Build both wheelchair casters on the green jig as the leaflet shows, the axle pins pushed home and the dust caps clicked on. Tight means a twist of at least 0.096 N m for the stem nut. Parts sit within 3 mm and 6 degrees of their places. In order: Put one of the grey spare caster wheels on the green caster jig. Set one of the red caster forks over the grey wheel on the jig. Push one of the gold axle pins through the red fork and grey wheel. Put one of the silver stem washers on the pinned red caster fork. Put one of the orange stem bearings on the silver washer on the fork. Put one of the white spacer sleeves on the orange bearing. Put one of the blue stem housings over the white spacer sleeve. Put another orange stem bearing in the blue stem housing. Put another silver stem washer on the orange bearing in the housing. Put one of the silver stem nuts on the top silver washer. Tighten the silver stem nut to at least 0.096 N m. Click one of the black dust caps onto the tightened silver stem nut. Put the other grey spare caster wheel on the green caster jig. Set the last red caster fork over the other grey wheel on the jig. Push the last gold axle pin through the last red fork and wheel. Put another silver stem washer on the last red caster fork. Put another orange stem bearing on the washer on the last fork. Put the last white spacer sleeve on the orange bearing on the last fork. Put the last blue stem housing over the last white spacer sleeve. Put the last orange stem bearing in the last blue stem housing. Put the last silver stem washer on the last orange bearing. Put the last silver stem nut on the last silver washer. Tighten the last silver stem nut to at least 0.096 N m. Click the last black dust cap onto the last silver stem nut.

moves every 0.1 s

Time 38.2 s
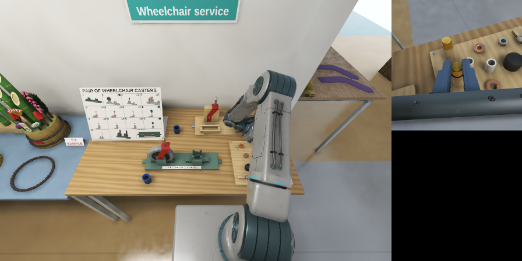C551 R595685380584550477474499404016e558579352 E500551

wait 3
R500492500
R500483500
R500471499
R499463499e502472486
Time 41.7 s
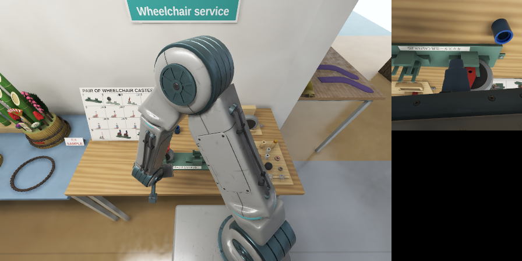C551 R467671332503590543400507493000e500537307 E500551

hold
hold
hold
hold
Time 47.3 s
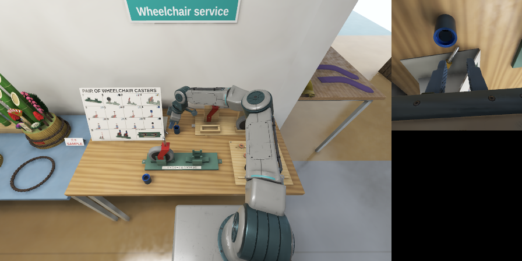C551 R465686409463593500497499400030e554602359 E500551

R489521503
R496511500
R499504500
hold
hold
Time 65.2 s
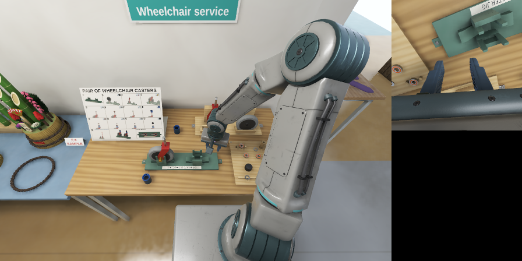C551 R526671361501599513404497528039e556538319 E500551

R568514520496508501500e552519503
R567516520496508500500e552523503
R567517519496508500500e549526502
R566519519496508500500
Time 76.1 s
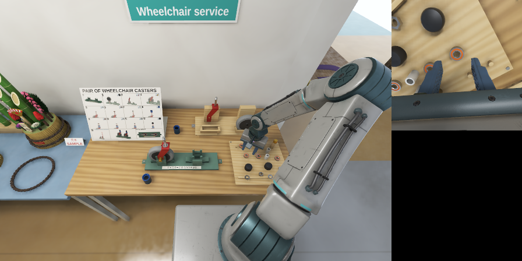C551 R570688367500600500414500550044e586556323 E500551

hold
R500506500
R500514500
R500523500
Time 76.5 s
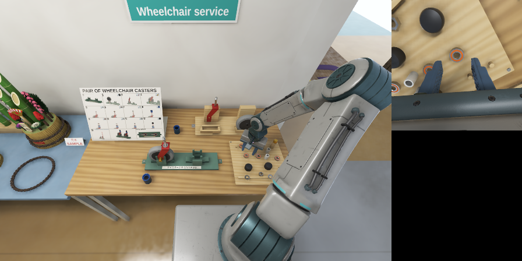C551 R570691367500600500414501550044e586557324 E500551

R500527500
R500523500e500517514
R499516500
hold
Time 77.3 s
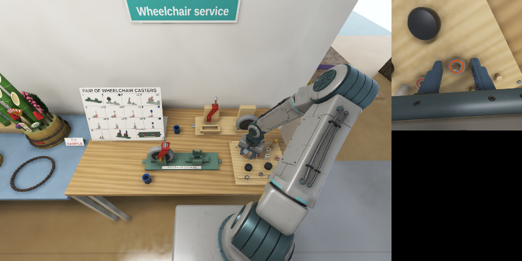C551 R570700367500600500413501550033e585563330 E500551

R500500500500500500467
hold
hold
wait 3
R500493500
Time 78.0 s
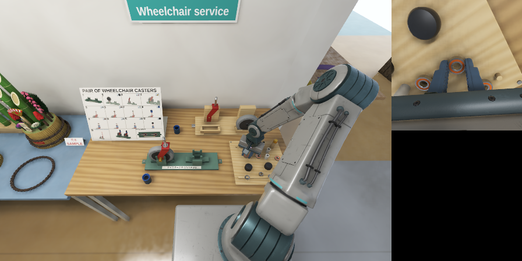C551 R570700367500600499413501550025e585563330 E500551

R498484500
R490472499
R479465498
R462463498
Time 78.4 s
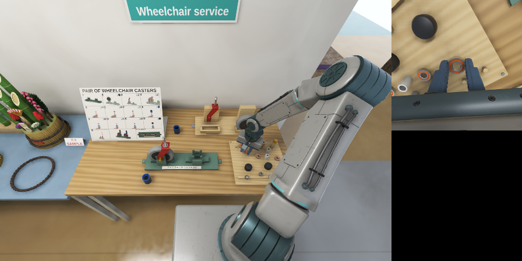C551 R564689367501600500414501550025e583556326 E500551

R448466496e473475494
R440468496e469478496
R440469495e469479495
R441469495
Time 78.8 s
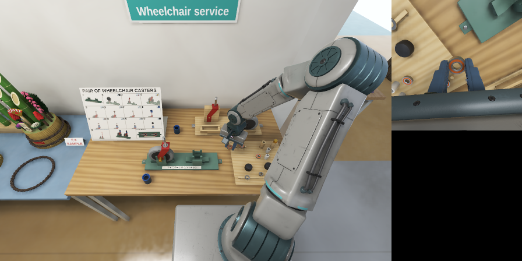C551 R541676365501600500414501550025e571546323 E500551

R440469496
R440469496
R440469496e473488495
R441469495e475490495
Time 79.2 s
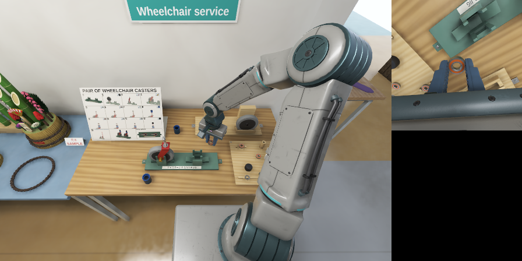C551 R517663364501600500414501550025e558540321 E500551

R441469496e474492496
R440469496e473493497
R440469496e473495499
R440469496e474497501
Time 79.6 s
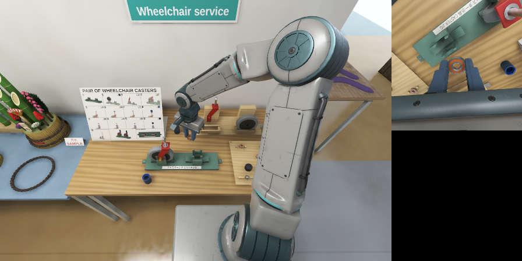C551 R493651362501600500414501550025e547537320 E500551

R441469496e474500502
R444471496e475501503
R451475496e477502503
R464482498e482502503
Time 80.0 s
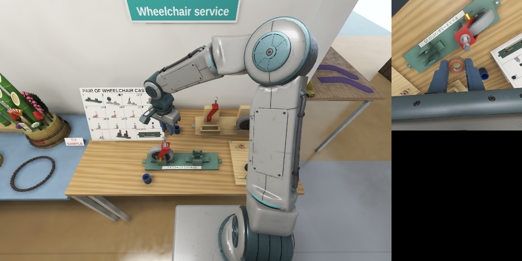C551 R471639361501600500414501550025e537537321 E500551

R478488499e489502502
R490494500e496501501
hold
hold
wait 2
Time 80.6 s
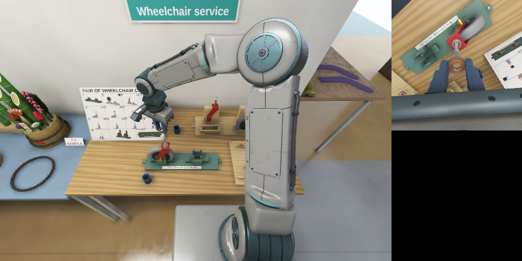C551 R467637361501600500414501550025e534538321 E500551

R501508500
R501517500
R500524500
R499524500
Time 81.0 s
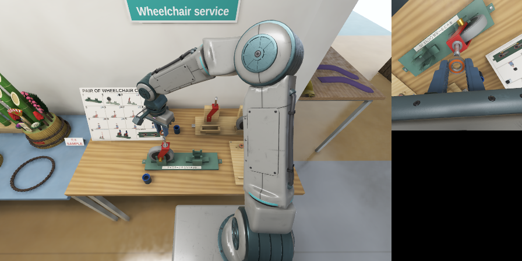C551 R467643361501600500414501550025e532539324 E500551

R500520500
R501516500
R500519499
R500525500e495511512
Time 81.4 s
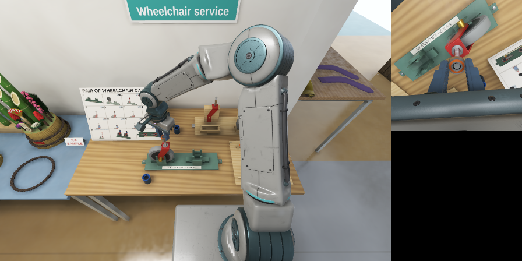C551 R467651361501600500414501550025e530542327 E500551

R500530500e494514515
R500530500e494514514
R500523499
R500514500
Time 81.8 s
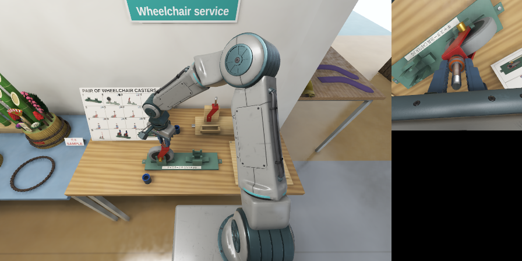C551 R467662361501600500414501550025e528547332 E500551

R500506500
hold
R500501500
hold
hold
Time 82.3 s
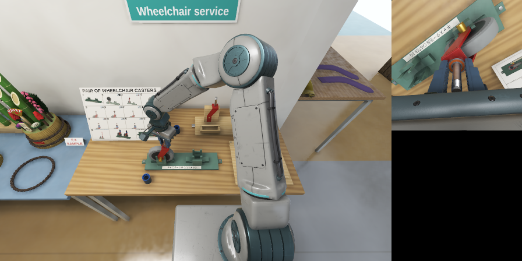C551 R467663361501600500414501550025e527548333 E500551

R500501500500500500517
hold
hold
hold
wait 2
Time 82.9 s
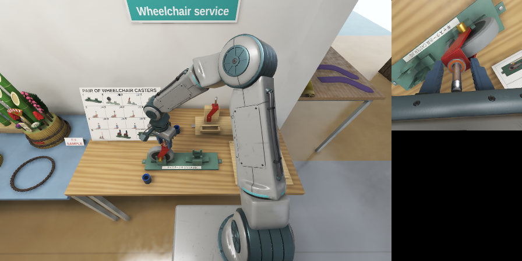C551 R467664361501600500414501550042e527548333 E500551

R500491500
R500480500
R501463500
R503451500e515480479
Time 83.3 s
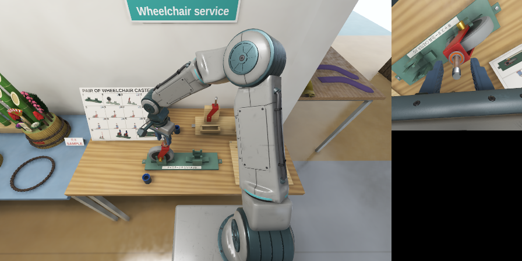C551 R467653361501600500414500550042e529544329 E500551

R514446501e522476474
R529450501e527475470
R549465501e532476466
R564482502e535480466
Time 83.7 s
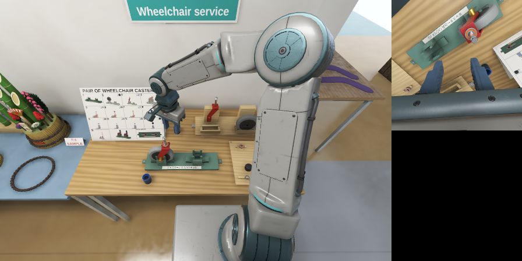C551 R481636361501600500414500550042e540534317 E500551

R572496502e534484468
R573502503499500500493e530488471
R573508502e527492475
R573512502e526495480
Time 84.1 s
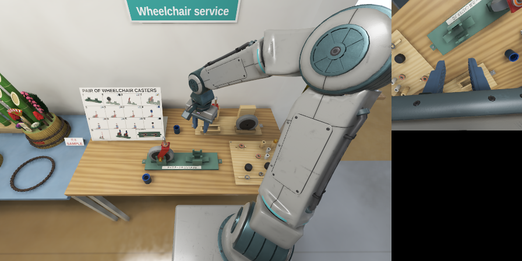C551 R510637362500600500413500550035e552529305 E500551

R572516502e526499486
R571520502e527502492
R570525502e529507497
R568529502e531510502
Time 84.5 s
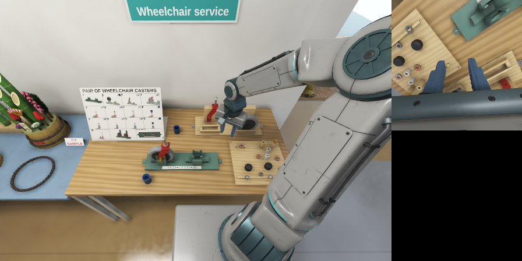C551 R539646362500600499413500550035e564530301 E500551

R566533502e533515506
R564536503e534518509
R562540503e535522512
R560542502e536525513
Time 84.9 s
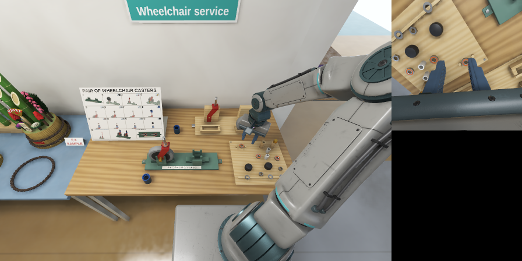C551 R564661363500600499413500550035e578537304 E500551

R558544502e536529513
R557545502e535532513
R554544502e533532512
R549540502e530531509
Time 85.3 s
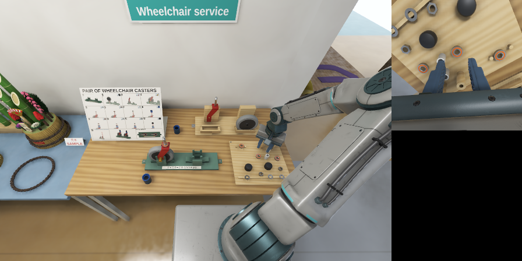C551 R587679363500600499413500550035e592550309 E500551

R537530501
R524519501
R511508501
hold
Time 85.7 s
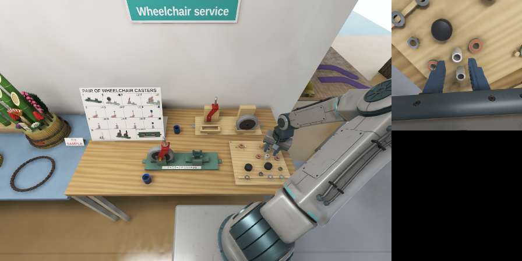C551 R596686363500600499413500550035e599557311 E500551

hold
hold
hold
hold
R500506500
